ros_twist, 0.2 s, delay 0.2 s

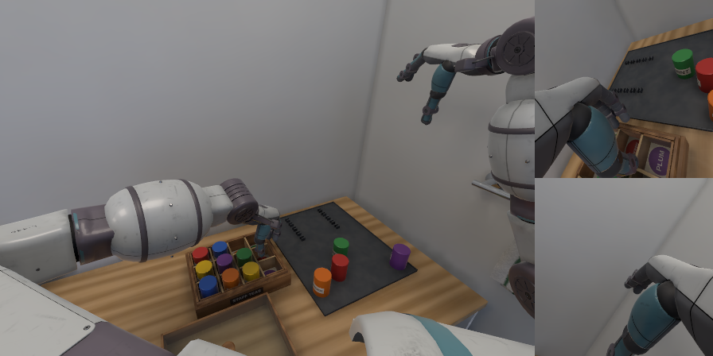R 788 99 539, 52 24 -82, 74 35 57, 119, tips 21 -14 152, 30 130 154, 6 130 155. L 605 448 122, 0 1 -100, -99 13 0, 56, tips 21 -20 153, 34 -96 155, 9 -96 154. Base. Camera 62 257 663, 83 28 -48, 30 -95 -3

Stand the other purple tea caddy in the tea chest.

right_twist: {linear: {x: 0.000, y: 0.000, z: 0.000}, angular: {x: 0.00, y: 0.00, z: 0.00}}
right_gripper: {position: 0.119}
right_thumb: {thumb_x: 0.000, thumb_y: 0.000, thumb_z: 0.000}
right_index: {index_x: 0.000, index_y: 0.000, index_z: 0.000}
right_middle: {middle_x: 0.000, middle_y: 0.000, middle_z: 0.000}
left_twist: {linear: {x: 0.075, y: -0.219, z: -0.005}, angular: {x: 0.00, y: 0.01, z: -0.13}}
left_gripper: {position: 0.056}
left_thumb: {thumb_x: 0.000, thumb_y: 0.000, thumb_z: 0.000}
left_index: {index_x: 0.000, index_y: 0.000, index_z: 0.000}
left_middle: {middle_x: 0.000, middle_y: 0.000, middle_z: 0.000}
cmd_vel: {linear: {x: 0.000, y: 0.000}, angular: {z: 0.00}}
